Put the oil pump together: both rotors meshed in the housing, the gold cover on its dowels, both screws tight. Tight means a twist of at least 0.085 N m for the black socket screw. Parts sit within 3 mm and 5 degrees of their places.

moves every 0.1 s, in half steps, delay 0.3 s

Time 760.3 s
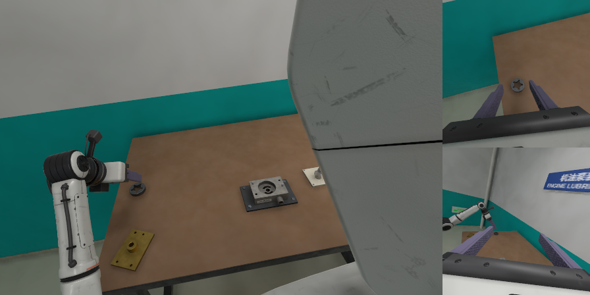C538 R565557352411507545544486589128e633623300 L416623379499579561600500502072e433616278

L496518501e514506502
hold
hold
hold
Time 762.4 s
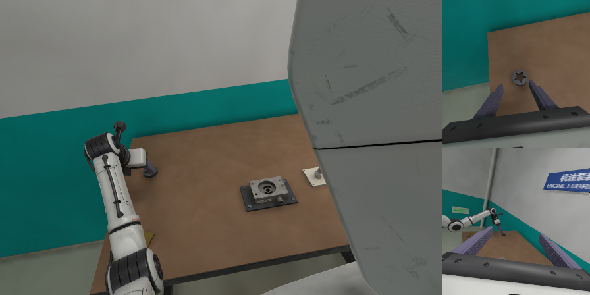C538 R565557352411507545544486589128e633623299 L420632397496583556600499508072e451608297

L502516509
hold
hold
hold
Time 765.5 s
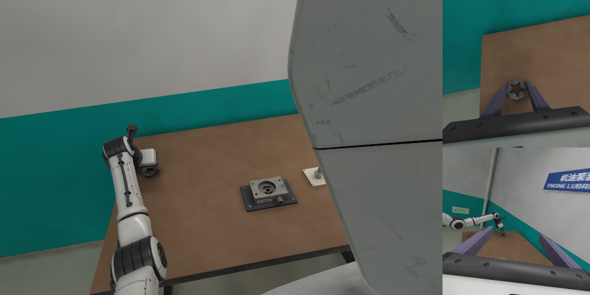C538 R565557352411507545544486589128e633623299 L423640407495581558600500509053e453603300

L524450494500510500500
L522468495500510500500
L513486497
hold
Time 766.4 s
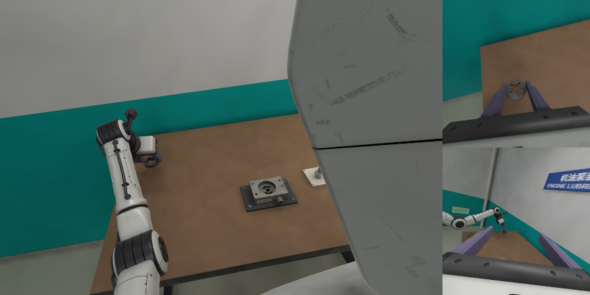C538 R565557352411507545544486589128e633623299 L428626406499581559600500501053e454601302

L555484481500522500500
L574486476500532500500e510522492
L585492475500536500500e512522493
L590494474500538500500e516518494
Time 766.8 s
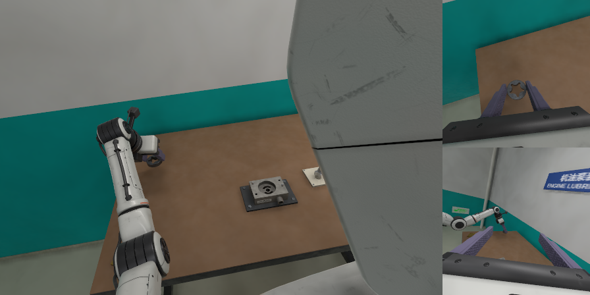C538 R565557352411507545544486589128e633623299 L431625405503581559600500496053e455601302

L592496472498540499500
L589496469498540499500
L589498469501538498500
L591498470501538498500
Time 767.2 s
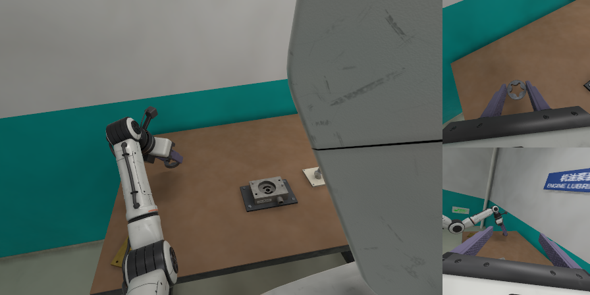C538 R565557352411507545544486589128e633623300 L449622399517581557596501471053e458606300

L589498469498538499500
L587500469498538499500
L587500469500538500500
L589500469500538500500
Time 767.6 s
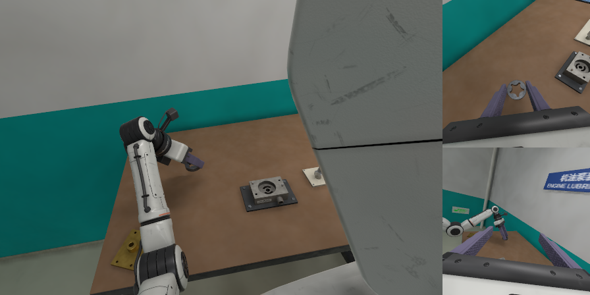C538 R565557352411507545544486589128e633623299 L471622392535581548581500441053e463609299

L587500469500538500500e517498505
L585502468500538500500e503498503
L585502468501538498500e495494505
L585502468501538498500e488490505
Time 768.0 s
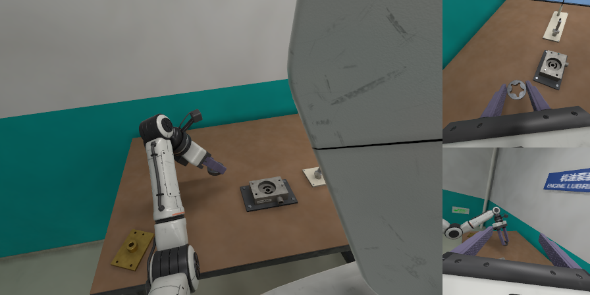C538 R565557352411507545544486589128e633623299 L488622386545581538564500423053e469610300

L583502468501538498500e490486508
L583504468498538499500e497480512
L583502468498538499500e507476514
L576504470501534498500e509480513
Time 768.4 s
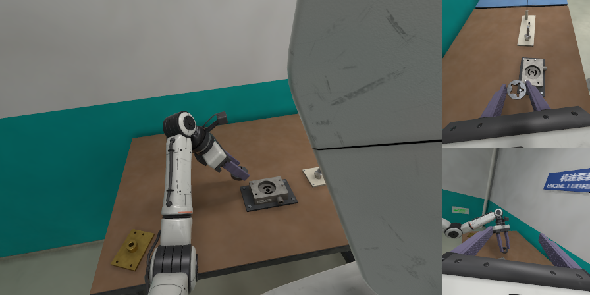C538 R565557352411507545544486589128e633623300 L507622379554581523539501408053e469609300

L551514480501522498500e507492504
L523524492501510498500
L507518498501504498500
hold
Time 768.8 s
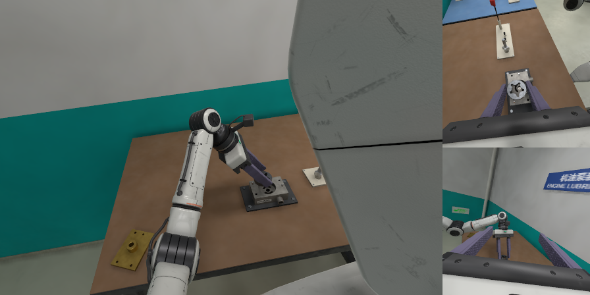C538 R565557352411507545544486589128e633623300 L526624371558581506510500400053e470604303

hold
hold
hold
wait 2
L501506498
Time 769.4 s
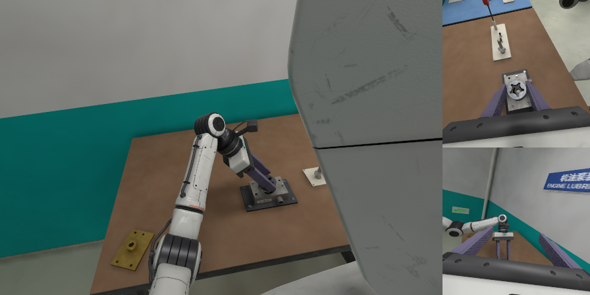C538 R565557352411507545544486589128e633623299 L528627371559581504507500400053e470605303

L501512496
L499510496
L499506498499500502500
L500506500
hold
L498500499
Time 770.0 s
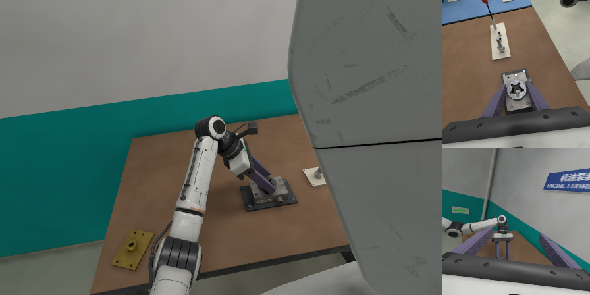C538 R565557352411507545544486589128e633623299 L528629370559581504507500400053e470607302

L496500499
L496502499
L498504499
L500504500
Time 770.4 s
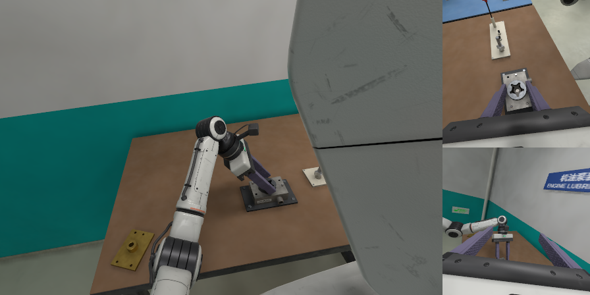C538 R565557352411507545544486589128e633623299 L528630370558581504507500400053e470606302

L500506500
hold
L500504500
hold
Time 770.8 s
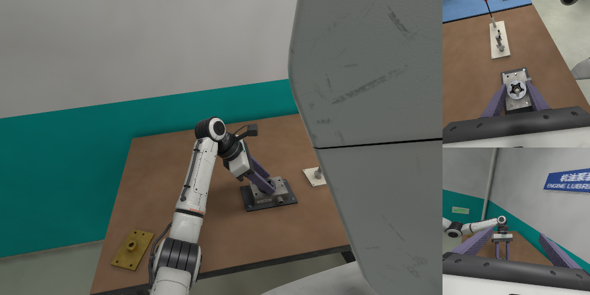C538 R565557352411507545544486589128e633623299 L527630370559581504507500400053e470607302

hold
hold
hold
L498498499500500500515
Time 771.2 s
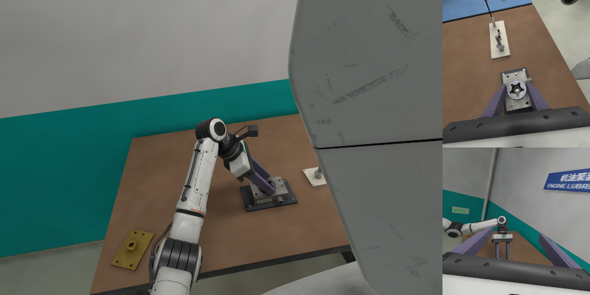C538 R565557352411507545544486589128e633623299 L527631370558581504507500400053e470607302

L498498499500500500506
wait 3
L500500500
hold
hold
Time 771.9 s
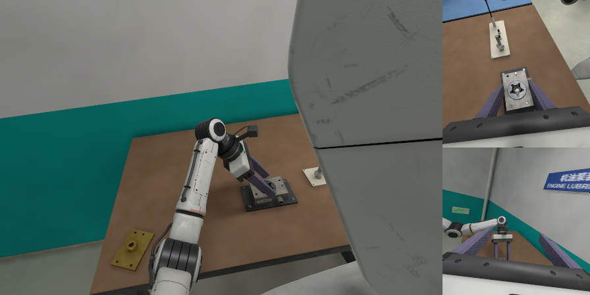C538 R565557352411507545544486589128e633623299 L527631370559581504507500400062e470607301

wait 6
R502514509495502495460 L501486498
R501532519490506489460 L497468497500498500500
R503552530484510483460 L480450491500494500500e480490505
R504566538479512478500 L459444483500490500487e452490500
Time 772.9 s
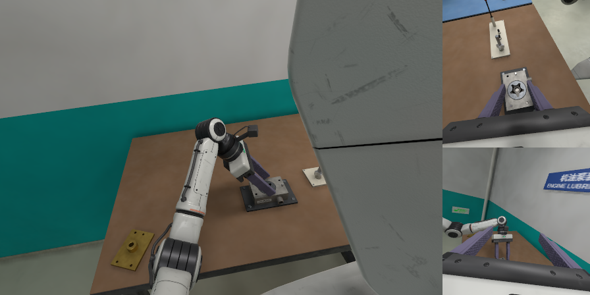C538 R565557352411507545544486589128e633623299 L527631370558581504507500400059e470607302

R505572543476512475500 L433460472499484502500e419500485
R505572543476512473460 L413482463498478501500e395508468
R506572541478514474460 L403496458496478501500e388508454
R506572541477514475461 L403498458498478501500e394502447
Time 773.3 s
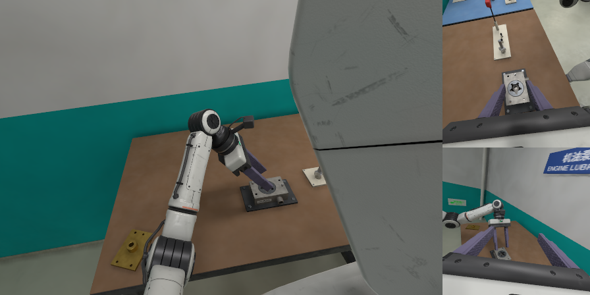C538 R565565357415520548547490588122e638621299 L524623369558581506510500401059e465605302

R508574541476514475500 L406500457498478501500e406502442
R508572541476514473500 L404500456496476501500e423506440
R508570539478514474500 L402498458496476501500
R509570537477514475500 L401498460498478501500
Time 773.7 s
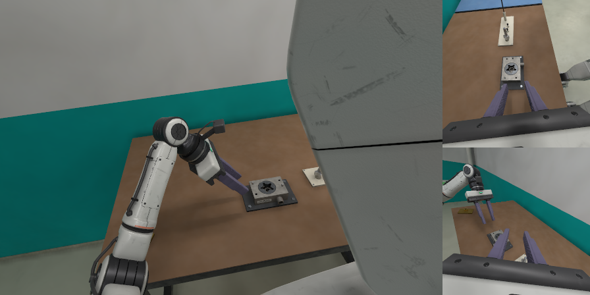C538 R566581366426544550554495584039e643613301 L505618361555582515526500403046e442607293

R509570537477514475500 L403498460498478501500e428486427
R508570539477512475500 L403498458497478503500e429478424
R509568537477512475500 L402498458497476503500
R508566533477512475500 L403498458498476501500
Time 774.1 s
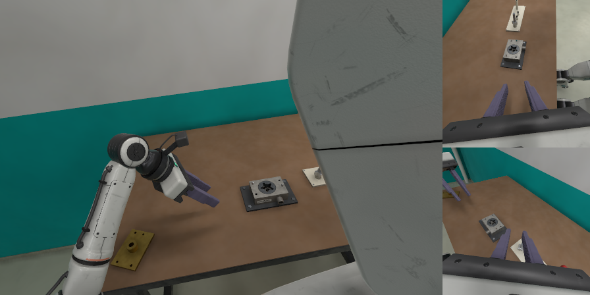C538 R568599376443568546563499578032e644606307 L482618351550583525545499411046e427608279

R505552522486510484500 L403498458498478501500
R501538511 L402498458497478503500
R501522502499502498500 L402498458497476503500
L403498458498476501500
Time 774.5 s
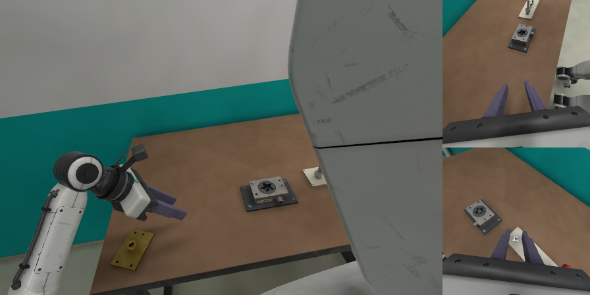C538 R570614384461585537570500572032e638603316 L460617341544584532561499420046e413605262

L402498458498476501500
L403498458497478503500
L409498460497478503500
L416500464497480503500
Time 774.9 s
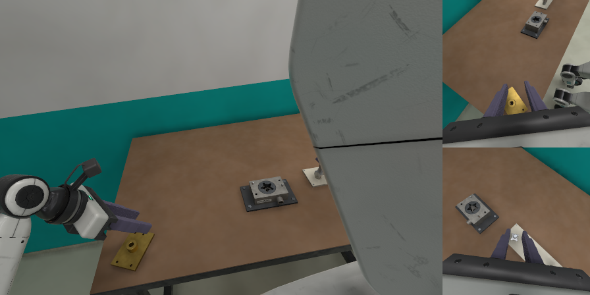C538 R571620385465587535571500570032e636604317 L441617333537585537572499431046e406600244

L437500473499486502500
L461500484499490502500
L482500491
hold
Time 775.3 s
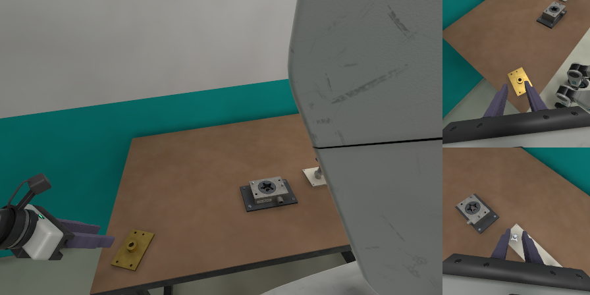C538 R570619385465587535571500570032e636604317 L421616324529586542583499444046e404596230

hold
hold
R499512502
R498524501
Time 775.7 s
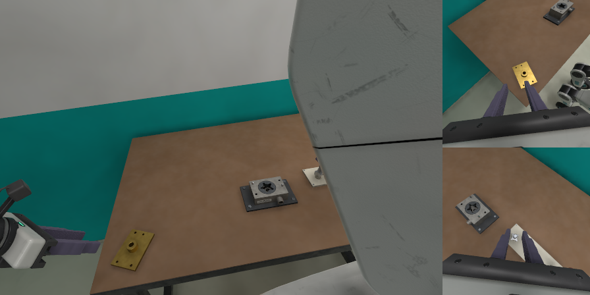C538 R570619385465587535571500570032e636604317 L413616321526586544586500449046e404596227

R498534501502498501500e499520487
R498538499
R500534500
R500526500
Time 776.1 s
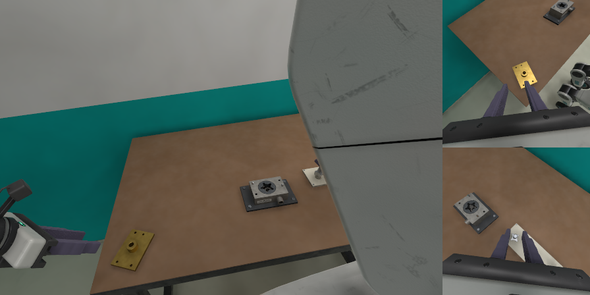C538 R570623386465587536571500570032e637605316 L413616321526586543586500449046e404596227

R500516500
hold
hold
R500498500500500500468
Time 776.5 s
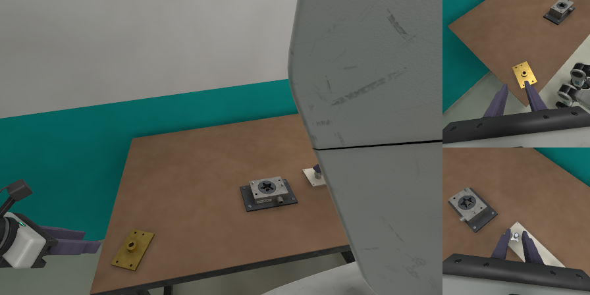C538 R570629386465586536571500571032e637608313 L413616321526586543586500449046e404596227

hold
R500500500
hold
hold
hold
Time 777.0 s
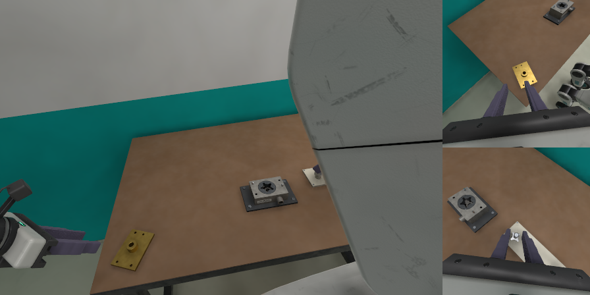C538 R570629386465586536571499571032e637608313 L413616321526586543586500449046e404596227

hold
hold
R500488500
R498472499
R492452498500504500500
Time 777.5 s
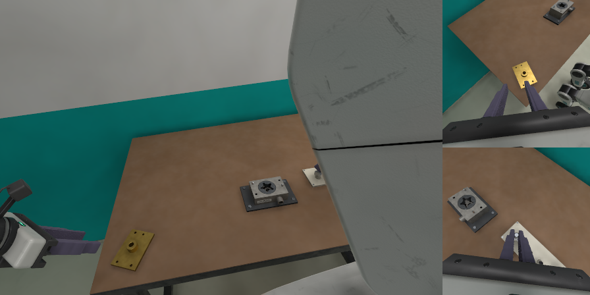C538 R570630386465586536571500571010e637608313 L413616321526586543586500449046e404596227

R485442496500506500500
R481454495500506500500
R479474494500506500500
R486490496
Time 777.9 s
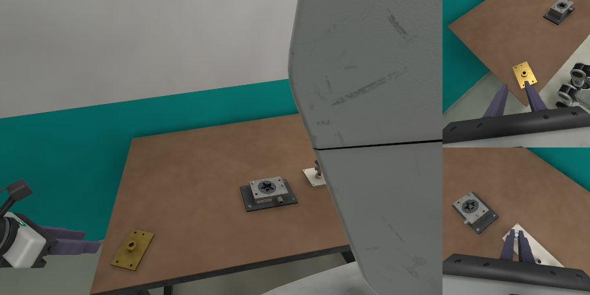C538 R569622385465586536572500569011e636606315 L414616321526586543586500449046e404596227

hold
R501498498
hold
R498498499500502500500
